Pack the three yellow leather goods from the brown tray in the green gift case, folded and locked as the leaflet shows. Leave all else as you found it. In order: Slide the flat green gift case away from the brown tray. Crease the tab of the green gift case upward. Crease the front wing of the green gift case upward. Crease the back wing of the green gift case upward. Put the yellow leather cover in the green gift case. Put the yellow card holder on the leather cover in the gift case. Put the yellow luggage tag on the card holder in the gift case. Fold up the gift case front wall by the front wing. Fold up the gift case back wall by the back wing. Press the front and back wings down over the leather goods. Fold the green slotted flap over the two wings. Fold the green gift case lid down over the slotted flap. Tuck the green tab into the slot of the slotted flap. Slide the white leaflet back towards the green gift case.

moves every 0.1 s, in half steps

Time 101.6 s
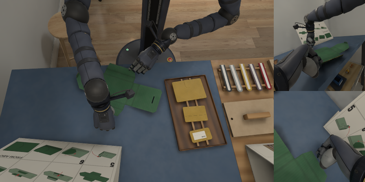C569 R475671285497595530510531405000t521544580i518546624m506543575r490540567l478539560e445615368 L495667341436574478533552578000t521456580i517453624m506457574r490460566l478461560e609645401

L502506504
Ri500502501
Ri500502501 Li500498501
hold
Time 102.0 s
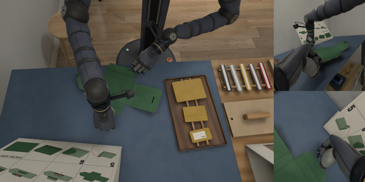C569 R475671285497595530510530405000t521544580i518547624m506543575r490540567l478539560e445615368 L495667341436574478533552579000t521456580i517452625m506457574r490460566l478461560e609645402

hold
hold
R500500500 Li500501500
L499498499
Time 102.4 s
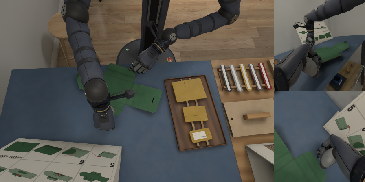C569 R475671285497595530510531405000t521544580i518547624m506543575r490540567l478539560e445615368 L495667341436574478533552579000t521456580i517452625m506457574r490460566l478461560e609645402

hold
R500500500
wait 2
R500498503484502499500 L500492494
R500498506469504499500 L497482486
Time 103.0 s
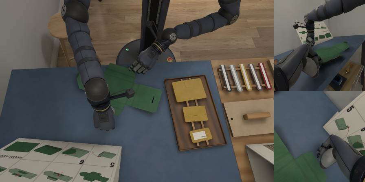C569 R476671284497597526509526404000t521544580i518548624m506543575r490540567l478539560e444616369 L495666341436574478533552579000t521456580i518453624m506457574r490460566l478461560e608645401

R499498510464504497500e451540550 L491476468e502494448
R500498508463504496500e457536550 L489476447e497492429
R503500506463504496500 L486488420
R503500506463504496500 L480500400
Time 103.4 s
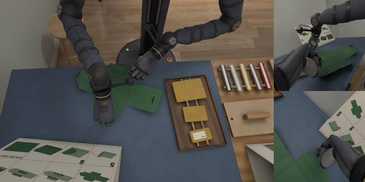C569 R476671285500600498506498400000t521544580i518548624m506543575r490540567l478539560e435625381 L493662329437574478533552579000t521456580i518453624m506457574r490460566l478461560e607644387

R502500507462502497500 L478504393
R502500507464502497500 L480506395
R500500506479502500500 L480514406
R501500501 L485524421
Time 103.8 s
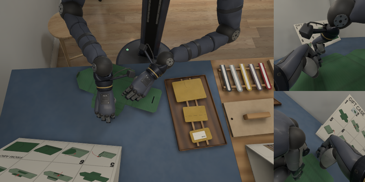C569 R476670285501597474505474403000t521544580i518548624m506543575r490540567l478539560e432632390 L488664306436574478533552578000t521456580i518453624m506457574r490460566l478461560e599641371

L491536451
L495542476
L498536493
L500528500
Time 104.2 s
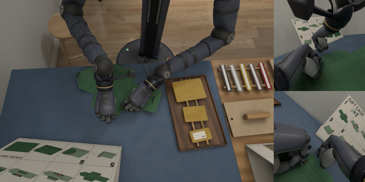C569 R476670285501597474505474404000t521544580i518548624m506543575r490540567l478539560e432632390 L486672299436574478533552578000t521456580i518453624m506457574r490460566l478461560e594642369

L500516503
hold
L500512500
L500512500503500497500
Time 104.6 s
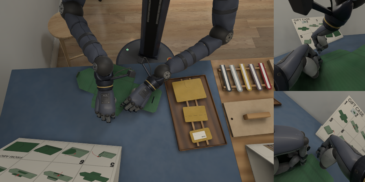C569 R476670285501597474505474404000t521544580i518548624m506543575r490540567l478539560e432632390 L486673299436573477533553578000t521456580i517452625m506457574r490460566l478461560e593643370

L500512500
Li499500500
hold
hold
R497502497
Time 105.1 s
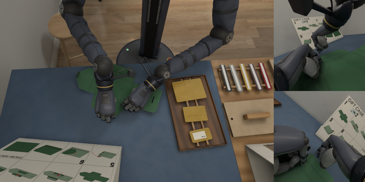C569 R476670285501597474505474404000t521544580i518548624m506543575r490540567l478539560e432632390 L486673299436574478533553578000t521456580i517452625m506457574r490460566l478461560e593643370

R498502496
R498502496
hold
hold
R500506500
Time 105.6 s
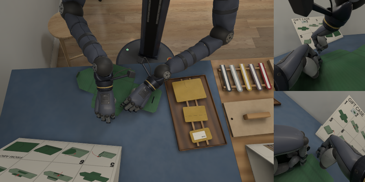C569 R476670285501597474505474404000t521544580i518548624m506543575r490540567l478539560e432632390 L486673299436574478533553578000t521456580i517452625m506457574r490460566l478461560e593643370

R500510503
R500512503 Li500501500
R501512501
hold
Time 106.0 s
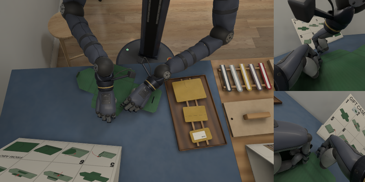C569 R477672286501597474505474404000t521544580i518547624m506543575r490540567l478539560e433633391 L486673299436574478533553578000t521456580i517451625m506457574r490460566l478461560e593643370

hold
R500502503i499500500 Li500502499
R502502507
R503502508 Li500503499
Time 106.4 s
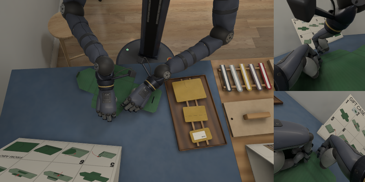C569 R477672287501597474505474404000t521544580i517548625m506543575r490540567l478539560e433633391 L486673299436574478533553578000t521456580i517451625m506457574r490460566l478461560e593643370

R503502508501500499500 Li500503499
R502500504504500498500
R500500500506500500500 Li500502499
R499498499507500501500 Li500503499
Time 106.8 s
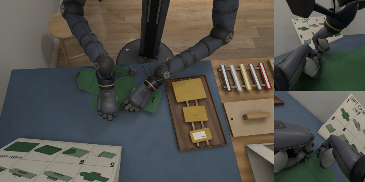C569 R477672288501597477505477403000t521544580i517548625m506543575r490540567l478539560e432633392 L486673299436574478533553578000t521456580i517452625m506457574r490460566l478461560e593643370

R499496499510500501500
R500494497511500499500 Li500504499
R501494499511500499500 Li500503499
R501494499513500501500
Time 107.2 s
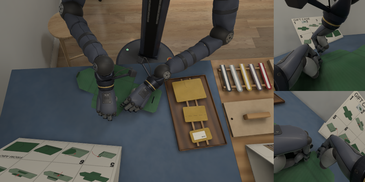C569 R477671289501599485505485401000t521544580i517548625m506543575r490540567l478539560e433631389 L486673299436574478533553578000t521456580i517452625m506457574r490460566l478461560e593643370

R500494497513500501500
hold
hold
hold
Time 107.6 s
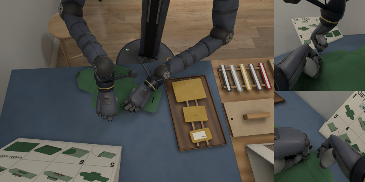C569 R478670289500599489505489401000t521544580i517548625m506543575r490540567l478539560e433629386 L486673299436574478533553578000t521456580i517452625m506457574r490460566l478461560e593643370

R497500489507500501500 L501492501
R495500482516500501500 L502472510e518486486
R496500480521500500500 L506454544i500501500e531492507
R496500483526500502500 L514454583i500499500e540504539
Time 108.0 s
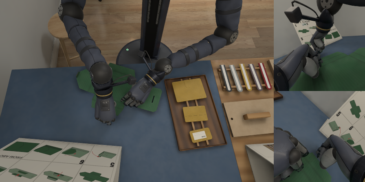C569 R476671285500600502504502400000t521544580i517548625m506543575r490540567l478539560e436626381 L487666306437574478534552579000t521456580i518454624m506457574r490460566l478461560e597641369

R494500489528500502500 L516466601i500498501e537512558
R494502492531500501500 L514478600i500498501e530514565
R495506490531500501500 L511490594e523514570
R497506489528500502500 L512500587e519512571
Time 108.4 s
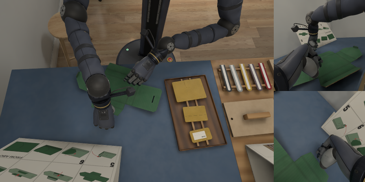C569 R475672284499597526504526403000t521544580i517548625m506543575r490540567l478539560e443618371 L491662327437574478534552579000t521456580i518452624m506457574r490460566l478461560e604644384

R498502496518500501500 L511506583e516510571
L509510576e513508569
L505516551e507504552
L502522524e501502531
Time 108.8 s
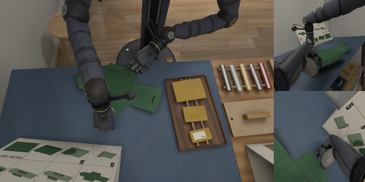C569 R475671284499595531505531405000t521544580i517548625m506543575r490540567l478539560e446614367 L492665341437574478533552579000t521456580i518452625m506457574r490460566l478461560e607646398

L502520510e501502520
L505516510e501500517
L505512510e502500515
L503512508e501500514
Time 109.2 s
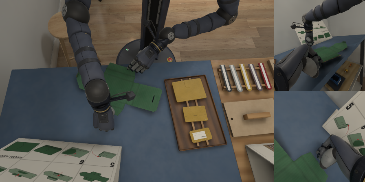C569 R475671284499595531505531405000t521544580i517548625m506543575r490540567l478539560e446614367 L493668343437574478534552579000t521456580i518452625m506457574r490460566l478461560e607646402

L502512507e499500513
L502512504e499500510
L502508504i499500500e499502507
Le500502503
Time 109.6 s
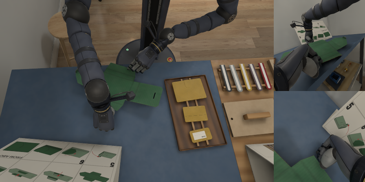C569 R475672284499595531505531405000t521544580i517548625m506543575r490540567l478539560e446615367 L494670344437574478534552579000t521456580i517452625m506457574r490460566l478461560e607646404

hold
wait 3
Li500501500
hold
hold
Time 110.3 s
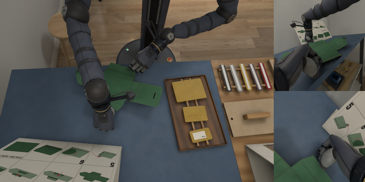C569 R475671284499595530504531405000t521544580i517548625m506543575r490540567l478539560e446615367 L494670344437574478534552579000t521456580i517452625m506457574r490460566l478461560e607646404

R503500506 L499498499500498500500i500501500
R503500508 L497496500
R503500511500498500500 L499496501
R505500510 L499496501500498500500
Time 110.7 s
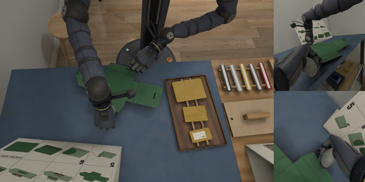C569 R476671286499595530505530405000t521544580i517548625m506543575r490540567l478539560e445616368 L493669344437574477533552579000t521456580i517453624m506457574r490460566l478461560e606646405

R503500508
R503500508 Li500499500
R502500510 L500498500
R503500511 Li500498501
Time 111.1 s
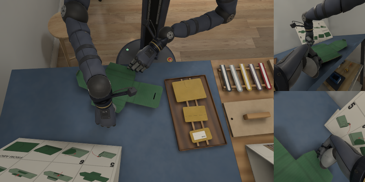C569 R476671288499595530505530405000t521544580i517548625m506543575r490540567l478539560e444617370 L493669344437574477532552579000t521456580i518454624m506457574r490460566l478461560e606647405

R505500510 L500498500
R505500510500498500500
R502500507 L499498499i499498501
R502500504 Li499499500
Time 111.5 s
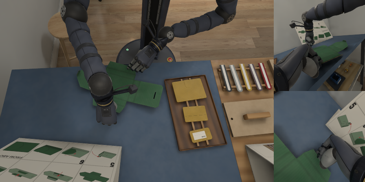C569 R477671290498595530506530405000t521544580i517548625m506543575r490540567l478539560e443618371 L493668344437574477532552579000t521456580i517452625m506457574r490460566l478461560e606647405

R502500504 L500496497
R502500504 L500496497
R500500503 L497492494i500501500
L497488492
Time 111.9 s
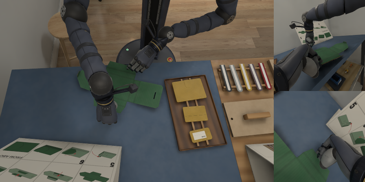C569 R478671290498595530506530405000t521544580i517548625m506543575r490540567l478539560e442619371 L493667343437574477532552579000t521456580i517452625m506457574r490460566l478461560e606647403

L498480487i500501500
L498472479
L494474451
L491482421e491490418
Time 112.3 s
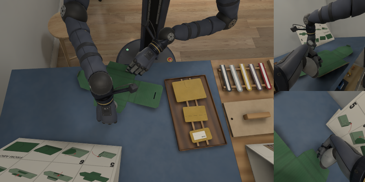C569 R478671290498595530506530405000t521544580i517548625m506543575r490540567l478539560e442619371 L492662335437574477532552579000t521456580i517452624m506457574r490460566l478461560e605646396

L489492403e486486409
L485498394e480484412
L485500394e476482416
L487504399e475480426
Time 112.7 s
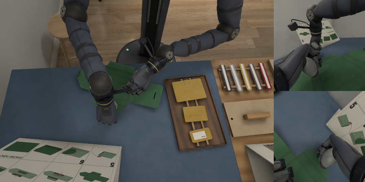C569 R477672290498595530506530405000t521544580i517548625m506543575r490540567l478539560e442619371 L488662311437574477532552579000t521456580i517452624m506457574r490460566l478461560e601643376

L491516415e475484447
L494524435e477492468
L498518466e487498485
Le497500497
